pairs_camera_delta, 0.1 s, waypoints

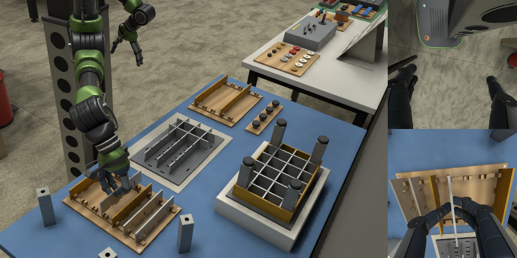R -213 169 980, -9 80 60, -83 -39 39, 0, tips 0 -8 144, 12 7 146, -12 7 146. L -309 -331 1642, -19 76 62, -89 -40 22, 126, tips 0 75 145, 12 -74 147, -12 -74 147. Base. Camera 822, 9 -80 -60

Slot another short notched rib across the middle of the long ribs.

R: position x=+14 y=-37 z=-15 rotation rx=+0.1 ry=+0.0 rz=+0.0 thumb thumb_x=+0 thumb_y=+24 thumb_z=-14 index index_x=+0 index_y=-20 index_z=-11 middle middle_x=+0 middle_y=-20 middle_z=-11 | L: position x=+1 y=+0 z=+1 rotation rx=-0.1 ry=+0.0 rz=+0.0 | base forward=+0 left=+1 turn_left=+0.0
